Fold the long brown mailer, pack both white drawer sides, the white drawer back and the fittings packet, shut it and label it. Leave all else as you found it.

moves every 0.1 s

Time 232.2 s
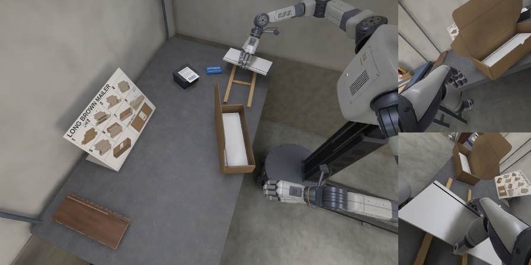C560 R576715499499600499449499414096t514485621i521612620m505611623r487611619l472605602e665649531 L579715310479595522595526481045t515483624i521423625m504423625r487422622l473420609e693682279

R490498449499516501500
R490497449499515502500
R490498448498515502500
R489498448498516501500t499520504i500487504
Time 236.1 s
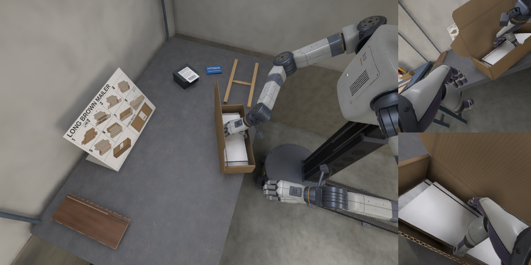C560 R545736380500600500400500494096t515482620i521613620m504611623r487612619l472606601e610681456 L580715310478595522595526481045t515483624i521423625m504423625r487422622l473420609e693682279

Ri500498501
hold
Rm500503498
hold
Rm500504498
R500496500
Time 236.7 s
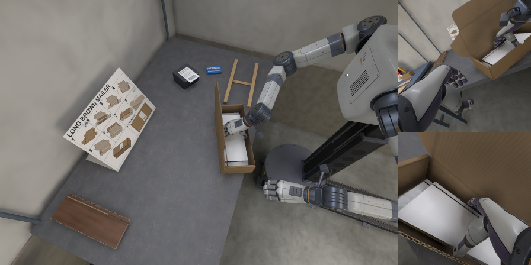C560 R545736380500600500400500494096t515482620i521612620m504610622r487612619l472607600e610681456 L580715310478595522595526481045t515483624i521423625m504423625r487422622l473420609e693682279

R499477500m500505498
R499457503e490482509
R501451515m500505498e490479520
R504458530m500505499
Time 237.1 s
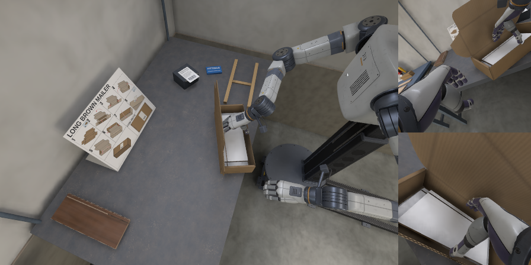C560 R545722382499600499400499494096t516482620i521612620m504613621r487612619l472607600e607675460 L580715310478595522595526481045t515483624i521423625m504423625r487422622l473420609e693682279

R506472544
R506484552t500501500i500499501m500497502r500499500l500502498
R504492556t500505501i500499500m500498500e514494549
R502495555t500501501i500499501m500496502e517493547
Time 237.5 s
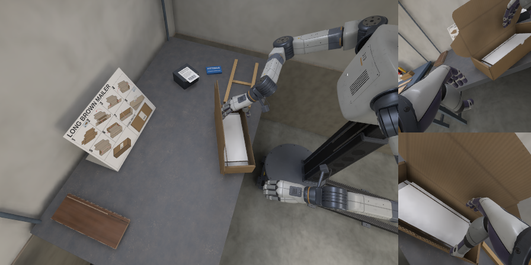C560 R547714403499600499400499494096t516483620i521611621m504614621r487612619l472608599e611673479 L580715310478595522595526481045t515483624i521423625m504423625r487422622l473420609e693682279

R500498555t500503501m500499500e519493544
R499500556t500507502i500497501m500497501e522494541
R497500557t500499499i500499500m500499501e523492539
R497500556i500501500e524491537
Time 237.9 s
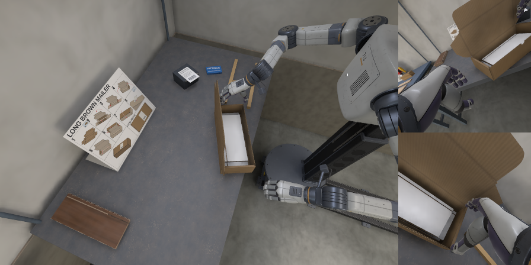C560 R547713426500600500400500494096t516488622i521609622m504611622r487611619l472609598e620670496 L580715310478595522595526481045t515483624i521423625m504423625r487422622l473420609e693682279

R497500555500499500500e525491534
R497500555e525489532
R495501556
R492501556500500501500
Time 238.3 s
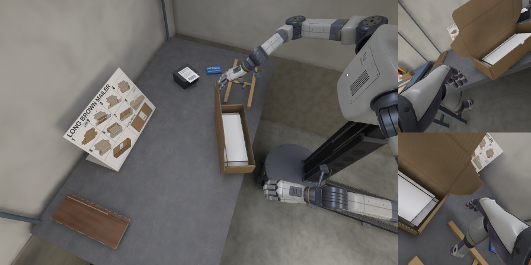C560 R546713449500600500400500493096t515483620i521611622m504612623r487611619l472609598e630665510 L580715310478595522595526481045t515483624i521423625m504423625r487422622l473420609e693682279

R489502554500499501500
R486503554
R483503553
R481503552500500501500
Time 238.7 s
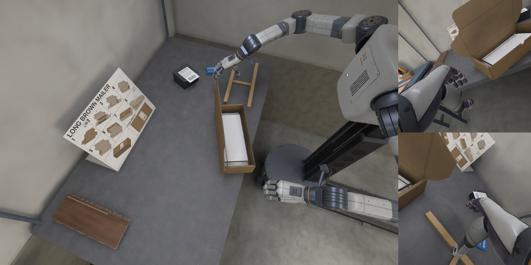C560 R540714471499600500400499492096t515483620i521611622m504612623r487611619l472609598e636662516 L580715310478595522595526481045t515483624i521423625m504423625r487422622l473420609e693682279

R480503552500499501500e502491505
R481503552
R481504553
R481507552500499501500
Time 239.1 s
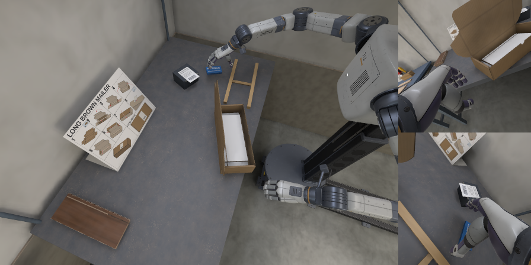C560 R532716493499600499400499491096t515483620i521611622m504612623r487611619l472609598e636659517 L580715310478595522595526481045t515483624i521423625m504423625r487422622l473420609e693682279

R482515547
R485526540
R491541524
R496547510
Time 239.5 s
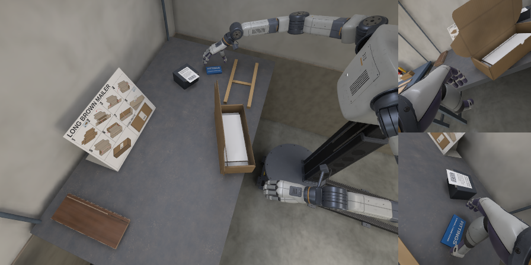C560 R526726510498600499401498490096t515483620i521611622m504612623r487611619l472609598e631663512 L580715310478595522595526481045t515483624i521423625m504423625r487422622l473420609e693682279

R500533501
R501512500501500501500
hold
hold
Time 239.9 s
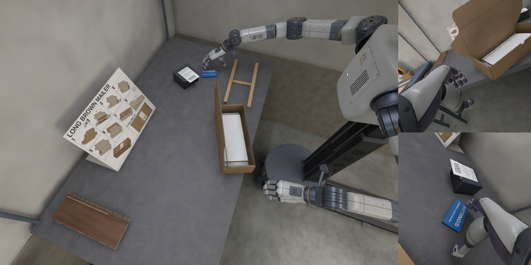C560 R526734510497600500401497490096t515483620i521611622m504612623r487611619l472609598e630667509 L580715310478595522595526481045t515483624i521423625m504423625r487422622l473420609e693682279

hold
R490501491500501500500
R481501483500502500500
R477501477500503500500
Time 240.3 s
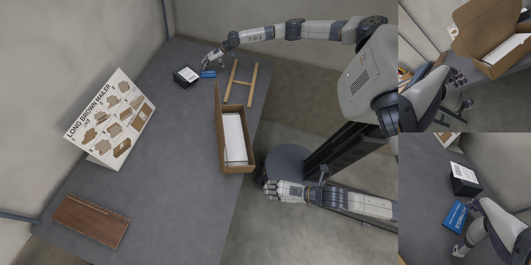C560 R522735507497600499400497491096t515483620i521611622m504612623r487611619l472609598e627667506 L580715310478595522595526481045t515483624i521423625m504423625r487422622l473420609e693682279

R479501479500503500500
R486501486
hold
hold
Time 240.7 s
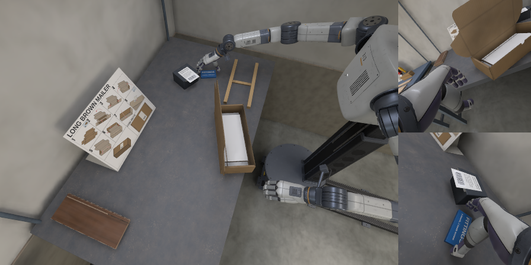C560 R516735501497600499400497494096t515483620i521611622m504612623r487611619l472609598e621667500 L579715310479595522595526481045t515483624i521423625m504423625r487422622l473420609e693682279

hold
hold
hold
hold
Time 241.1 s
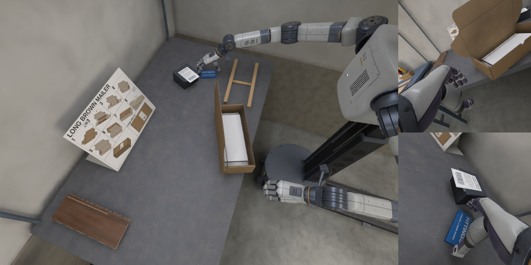C560 R517735501497600499400497494096t515483620i521611622m504612623r487611619l472609598e621667500 L579715310478595522595526481045t515483624i521423625m504423625r487422622l473420609e693682279

R500501500
hold
hold
hold
R501507498
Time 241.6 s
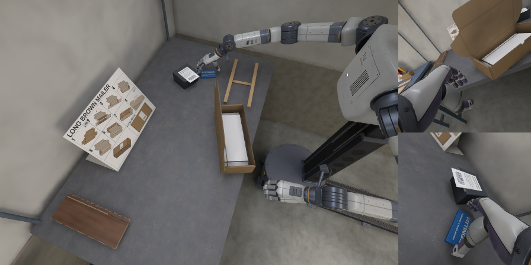C560 R516735501497600499400497494096t515483620i521611622m504612623r487611619l472609598e621667500 L580715310478595522595526481045t515483624i521423625m504423625r487422622l473420609e693682279

R502514497
R502518498
R500515500
R500509500
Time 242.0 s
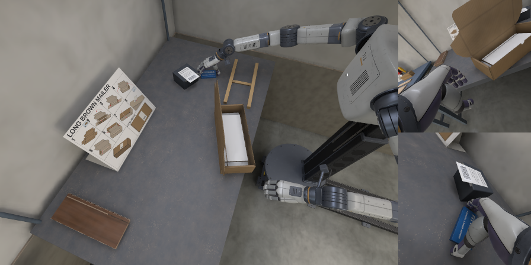C560 R517742500497600499400497494096t515483620i521611622m504612623r487611619l472609598e621670497 L580715310478595522595526481045t515483624i521423625m504423625r487422622l473420609e693682279

hold
R500500500
Rt500502502i500493503m500494502r500495503l500495504
Rt500509504r500490503
Rr500495502
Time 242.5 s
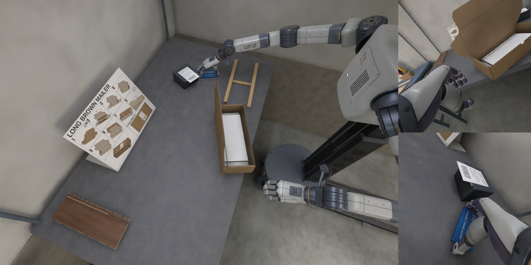C560 R517742500497600499400497494096t515487622i521605624m504607625r487605622l472605602e620671497 L580715310478595522595526481045t515483624i521423625m504423625r487422622l473420609e693682279

Rt500503502i500497501m500496501r500495500l500496502
Ri500498501m500497501l500497502
Rt500502500i500499500m500497501r500496500l500496502
Rt500516503i500493502m500494501
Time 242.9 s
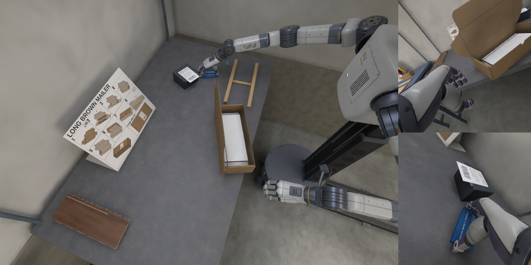C560 R517742500497600499400497494096t515488623i521604625m504603626r487602621l472601604e620670497 L580715310478595522595526481045t515483624i521423625m504423625r487422622l473420609e693682279

Rt500529503i500486503m500491501r501496501
R500500500t500525503i500490502m500494500
R500497500t500520504i500488502m500491499l500497502e500495504
R500493500t500515504i500491502m500493500r500498500l500496502
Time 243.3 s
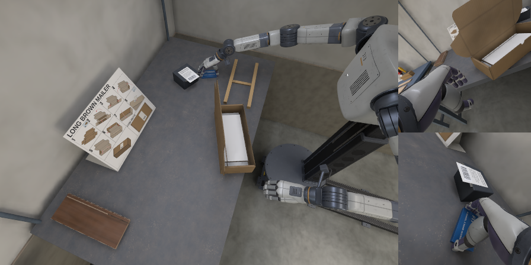C560 R517741500497600499400497494096t515489623i521601626m504599625r488601622l472598605e620670498 L580715310478595522595526481045t515483624i521423625m504423625r487422622l473420609e693682279

R500486501t501511503i500494501m500495500r500499500
R500482500t501511503i500498500m500497500
R500486500t501519505i500496501r500499500
Rt501527505i500492502m500495500r500497500
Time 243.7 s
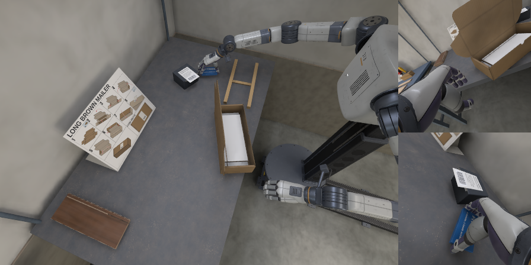C560 R517735500497600500400497494096t515488623i521601626m504599625r488600622l472596607e622667501 L580715310478595522595526481045t515483624i521423625m504423625r487422622l473420609e693682279

Rt501529505i499491502m500494500
Rt500526505i499490502m500493500
R502497500t500523504i500491502r500497501
R511482498t499522504i500492502m500494500
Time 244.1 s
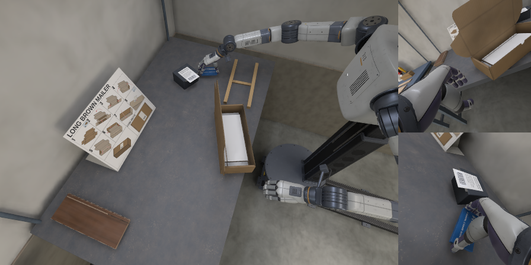C560 R518735500497600499400497494096t516489623i521601626m504599625r487600622l472596607e622667501 L579715310479595522595526481045t515483624i521423625m504423625r487422622l473420609e693682279

R523466495t499519504i500494501m500495500
R531461486t499517504r500498500
R534465477t499518504
R533472468500500499500t499519504
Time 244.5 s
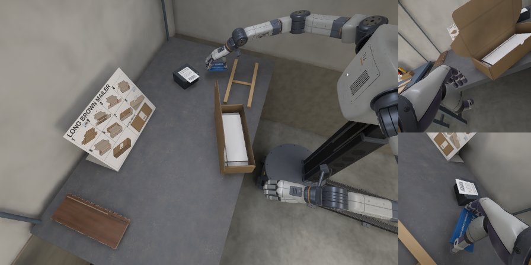C560 R530720493496600500400496494096t515488623i521601626m504599625r487600621l472596607e634662514 L580715310478595522595526481045t515483624i521423625m504423625r487422622l473420609e693682279

R531477463
R528482457t499517504i500496501m500496500e511494509
R525486453e503497503
R519492451t500518504e495502496
